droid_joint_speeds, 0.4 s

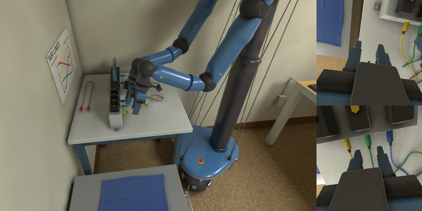R joints -34 36 57 -10 -78 35, 611 98 81, 30 0 -95, 0 -100 0, 33. L joints 6 17 98 2 -101 -6, 580 260 142, 25 0 -97, -1 -100 0, 33. Torso joints 726. Base. Camera 613 997 745, -15 -77 -62, -99 17 3

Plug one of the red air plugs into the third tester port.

[-0.07, -0.18, 0.57, -0.01, -0.39, 0.00, 0.65, 0.00, 0.00, -0.01, 0.00, 0.00, 0.00, 0.64, 0.000, 0.000, 0.000, 0.000]
